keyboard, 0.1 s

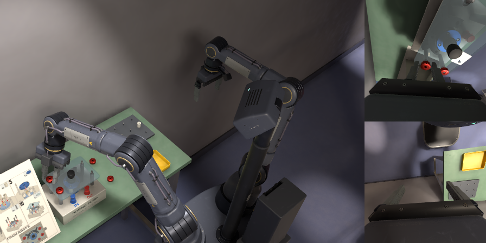R 254 1223 1398, 0 100 0, -74 0 -67, 110. L -302 1333 995, -13 95 -28, 91 0 -41, 32. Base. Camera 1479, 9 71 70, 99 -12 0

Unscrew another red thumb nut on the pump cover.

L> d1 s1 e13
